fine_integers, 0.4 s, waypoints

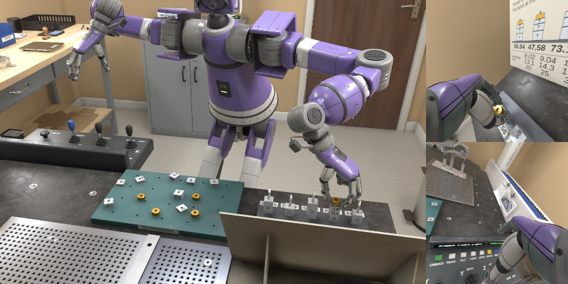R 350 -332 272, 0 0 -100, 95 -30 0, 96, tips 15 -12 123, 21 106 124, 4 106 125, -13 107 122. L 392 511 91, 1 0 -100, 3 -100 0, 27, tips 15 -26 124, 24 -68 126, 7 -68 125, -10 -40 66. Camera 1225 640 695, -76 -44 -48, -50 87 -1
35028,-33241,27244,25279,18605,44,9600,1496,-1203,12307,2111,10565,12424,396,10633,12532,-1254,10669,12162,39165,51075,9149,31397,545,109,2689,1549,-2617,12423,2360,-6816,12584,671,-6797,12493,-1015,-4032,6613

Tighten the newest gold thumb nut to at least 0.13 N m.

35042,-33245,27229,25284,18613,49,9600,1492,-1200,12307,2112,10562,12425,393,10631,12533,-1256,10666,12164,39191,51054,9223,30848,6199,-32,2631,1534,-2629,12425,2359,-6821,12582,670,-6758,12488,-1013,-4030,6561
